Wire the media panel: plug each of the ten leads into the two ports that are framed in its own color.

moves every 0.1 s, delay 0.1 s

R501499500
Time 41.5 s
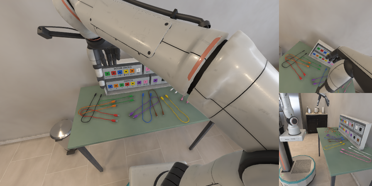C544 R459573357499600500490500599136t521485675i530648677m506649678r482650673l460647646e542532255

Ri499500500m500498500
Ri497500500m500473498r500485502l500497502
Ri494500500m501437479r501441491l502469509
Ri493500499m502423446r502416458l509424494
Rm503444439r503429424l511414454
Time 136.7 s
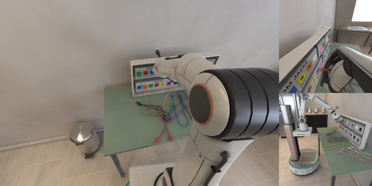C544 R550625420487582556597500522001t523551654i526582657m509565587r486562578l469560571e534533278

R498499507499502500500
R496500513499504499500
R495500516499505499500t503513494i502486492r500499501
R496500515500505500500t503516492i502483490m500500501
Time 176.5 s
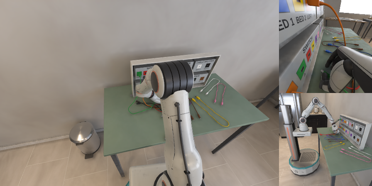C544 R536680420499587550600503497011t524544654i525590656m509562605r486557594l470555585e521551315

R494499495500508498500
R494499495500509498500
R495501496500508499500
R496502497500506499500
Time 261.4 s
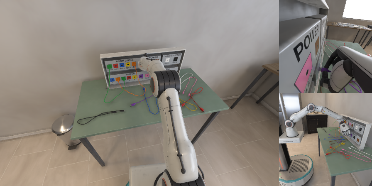C544 R540660467499588548600500502001t525551654i526581657m509564588r485562579l468560572e524572334

Rt504525486i505475483
hold
hold
hold
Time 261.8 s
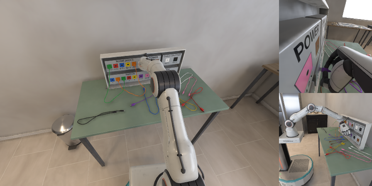C544 R540660467499588548600500502000t524551653i526581657m509564588r485562579l468560572e524572334

R500498499
R501498497
R501500497
R501501498t504521489i504478486
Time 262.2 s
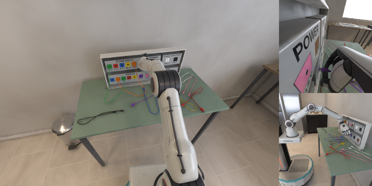C544 R540660467498588548600500503000t524551653i526581657m509564588r485562579l468560572e524571334

R500501500t503517492i503482489m500501498r500501498l500501499
R500500502t503513495i502486492m500501497l500501498
Rt503511496i502488494m500501499l501501499
Rt503512495i502487493m500500501r500500501l501499501
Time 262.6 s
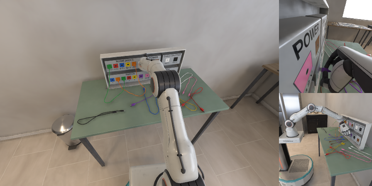C544 R540660467498588548600500503001t524551654i526581657m509565586r486562577l468561570e524572334

Rt503515493i503484491
Rt504518492i504482489m500499502r500499501
Rt504522489i505478486l501500501
R501499499t504524488i505476485
R501499497t505525487i506475484
R500497497
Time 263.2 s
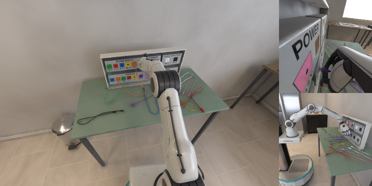C544 R540660467498588548600500503000t524551654i526581657m509564589r486561579l468560572e524571334

R498495498t504522489i505478486m500500499l501500500
R498495500t503517491i504482489m500501497r499501498l500501498
R499498502t503513494i503486492
Rt502511495i502488493m500501499l500500499
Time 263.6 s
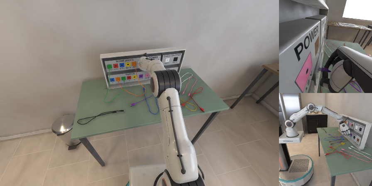C544 R540659467498588548600500503001t524551654i526581657m509565587r485562578l468560571e524571334

Rm500500501r500500501l501499501
hold
Rm500499502
hold
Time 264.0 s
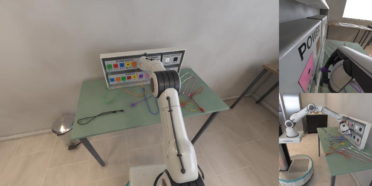C544 R539659467498588548600500503001t524551654i526581657m509565587r485562578l468560571e524571334

R503499500
R506500502
R506501502
R504501502t504514494i503486492r500500501l501500501
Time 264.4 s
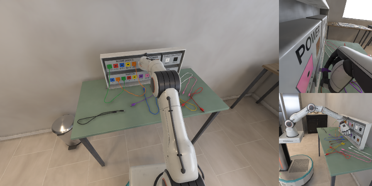C544 R541659468498588548600500503001t523550653i526581656m509564588r485562578l468560571e524572335

R502501502t504517493i503484491
R500501502t505520492i504481489
R499500501500498500500t505522490i504479487
R498499501500496500500t506525488i505477485
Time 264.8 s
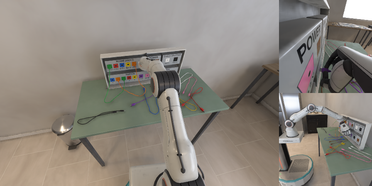C544 R540660468498588548600500504000t523551653i526581656m509564588r486562579l468560572e524572335

R499498501500495500500t505525487i505475484
R501497502500494500500i504475483
R504497502t505525487
R505498503
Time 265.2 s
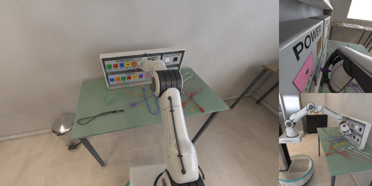C544 R540659469494588548599500511000t523551653i526581657m509564588r486562579l468560572e525570333

R505499503
R504500502
R502501502
R500501501
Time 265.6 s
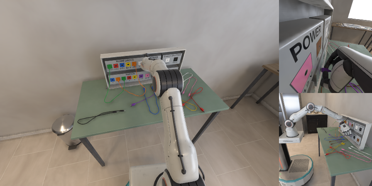C544 R541659469494587548599500512000t523551653i526581657m509564588r486562579l468560572e526570334

R500500501
R500498501
hold
hold
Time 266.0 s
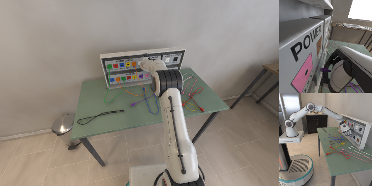C544 R540659469494587548599500511000t523551653i526581657m509564588r486562579l468560572e525570333

R501499500t507528484i506472480
R501499498t506523488i505477485
Rt502508497i502491496
Rt500499500i501500500
Ri500501500
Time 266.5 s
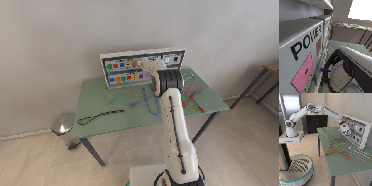C544 R540659469494587548599500511000t524551654i526581657m509564588r486562579l468560572e525570333

Rt499498500i499502500
Rt500498500i500502500
Ri500502500
hold
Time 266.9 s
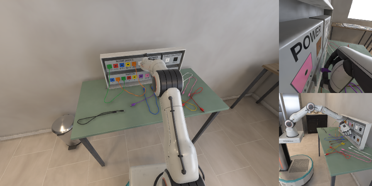C544 R540659469495588548599500511005t523548654i526584657m509564588r486562579l468560572e525570333

hold
hold
R501499498500499501500
R502500494499496502500
R503500490498494503500m500500501r500500501l500500501
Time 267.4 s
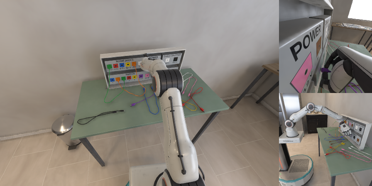C544 R540660468493588548599501512006t523547654i526585657m509564588r486562579l468560572e526568332

R502500489498493504500
R502500490499493504500
R502500493i500501500m500499503r500499502l501499501
R501499497499499501500t501501500m500499508r500500504l501498505
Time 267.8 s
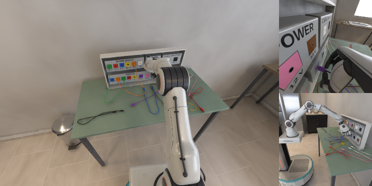C544 R541660464485588545598506521006t523547654i526585657m509564589r486562580l468560573e529564329

Rm500499508r500497507l502497507
Rt501503501i500496500m500499513r500496512l502497510
Rt500504501i500494500
Rt500504501
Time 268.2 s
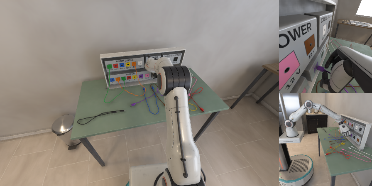C544 R541660464484588544597507522002t524549654i526584657m509562602r486557591l470556582e529563329

Rt500504500i500494499r500500501l500500501
Rt501503500i501494500
Rt500499499i500499499
Rt502510495i502490494m500500498r500500498l501500498
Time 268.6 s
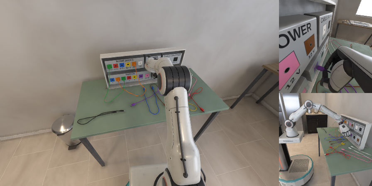C544 R541660464484588544597507522000t524552655i526578658m509562605r486557594l470555585e529563329

Rt503523488i504478486m500499495r500500496l501501496
Rt505532481i507471480r500500496
Rt505534479i507470478m500500495r500500496l501501496
R500498501t505534478i507469477m500500495r500500496l501501496
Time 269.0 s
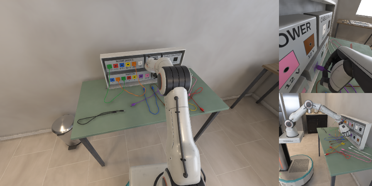C544 R541660464484588544597507522000t525553655i526576656m509561601r486557590l470556581e529563329

R500498503r500500496
R499498506t505534477m500500496r500501496l500501497
R499498509m500500496r500501496l500501497
R498497510
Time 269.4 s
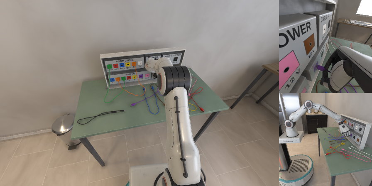C544 R540661464483588544597508522000t524554655i526576656m510561595r486557585l470557577e529564330

R496497511m500501496r499501496l500501497
R494497512
R496495513
R499494514t506534478m500502498r500502499l500501499
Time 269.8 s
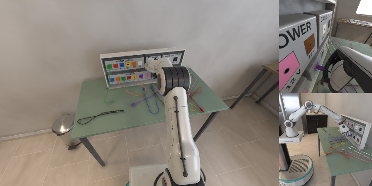C544 R540661465483588544597508521000t524554655i526577656m510562591r486558581l469559573e529565331

R500496515
R501497515
R498498514r499502499
R495499513
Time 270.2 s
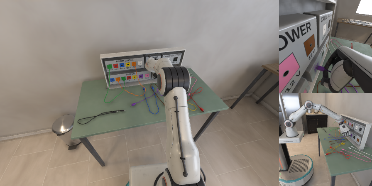C544 R541661466483588544597508521000t523554655i526576656m510564589r486560580l469560573e529565331

R493498513
R492496513
R494496513
R496496514
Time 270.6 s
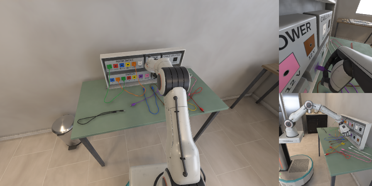C544 R540661466483588544597508521000t523554655i526577656m510564589r485561580l469560573e529565331

R497496514
hold
hold
R496494510
R495492508
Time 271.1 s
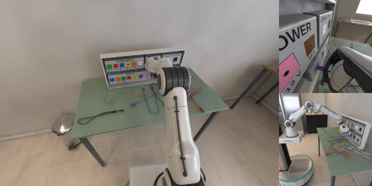C544 R541661466483588544597508521000t523554655i526577656m510564589r485561580l469560573e529565330

R493494507
R491496507
R492499507
R495501507
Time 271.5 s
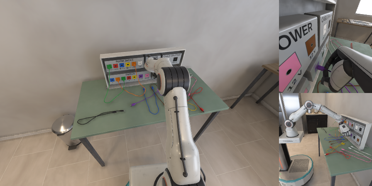C544 R540661465484588544598508521000t524556654i527576655m510564589r485561580l469560573e528565330

R499500506
R502499505
R503495505
R502493505
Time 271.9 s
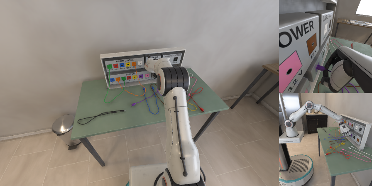C544 R541661466484588544597507521000t524556654i527576655m510564589r485561580l469560573e529565331

R499491505
R495490504
R492492503
R491495503
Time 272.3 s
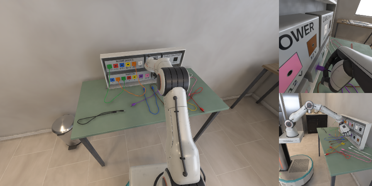C544 R540661466484588544598507521000t523556654i527576655m510564589r485561580l469560573e528565330

R494496503
R498496504
R499496504
hold
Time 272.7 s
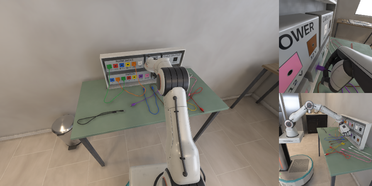C544 R540661466484588544598507521000t523556654i527576655m510564589r485561580l469560573e529565330

hold
R497496505
hold
R498497501
R500498497i507469479
R501499497t505523485i505478486m499500503r500499502l501499502
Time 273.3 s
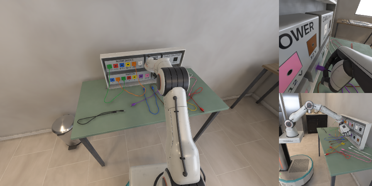C544 R541661466484588544598507521000t523556654i527576655m510564589r485561580l469560572e529565330

Rt502505495i501496496m499498509r501497509l502496505
Rt501492500i499510501m500496512r500498507l501497506
Rt500490501i498512502m500499511r500498510l501498509
Rt500490501i498512502m500500507r500499507l500499506
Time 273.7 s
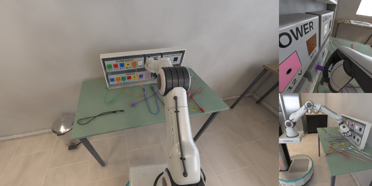C544 R541661465484588544597507522000t524552653i526580655m509561599r486558587l469556578e529564329

Rt500495501i499505501r500498504l501499505
Rt500499500i500501500m500500503r500500502
R500499497t500499500i500501500
R502494491t500498500i500502500
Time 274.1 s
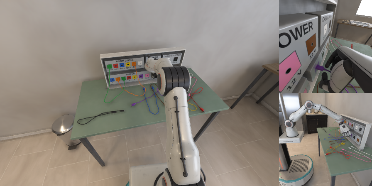C544 R541661465484588544597507522009t524545655i525589657m509561605r486557593l470555584e529564329

R505489484
R508487474
R509490464
R510492459
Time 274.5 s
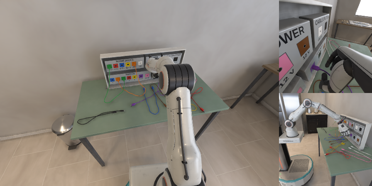C544 R543657456484588544597507522012t524543655i525591657m509562606r486557594l470555584e531555320

R510495458
R509496460
R508497465
R507497472
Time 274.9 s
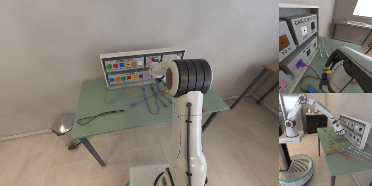C544 R547655439484588545597507522012t524543655i525591657m509562606r486557594l470555584e532545308

R505498478
R503498487
hold
hold
